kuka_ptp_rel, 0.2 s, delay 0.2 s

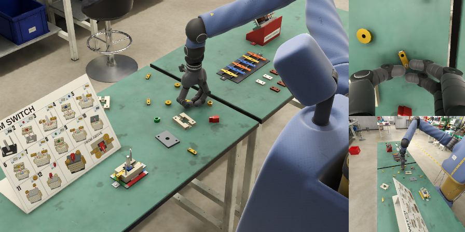R joints 120 39 -127 110 -66 15 -105, 735 -252 4, 0 0 -100, -13 -99 0, 3, tips 0 -15 158, 15 14 160, -15 7 158. Torso joints 559. Base. Camera -404 939 1236, 57 -54 -62, -69 -72 0

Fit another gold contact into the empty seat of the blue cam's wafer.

PTP_REL {A1 2.80, A2 -1.66, A3 1.25, A4 0.66, A5 -1.54, A6 3.25, A7 -1.79}
GRIP(0.0)
SET_middle({middle_x 0.0, middle_y -0.9, middle_z 0.3})
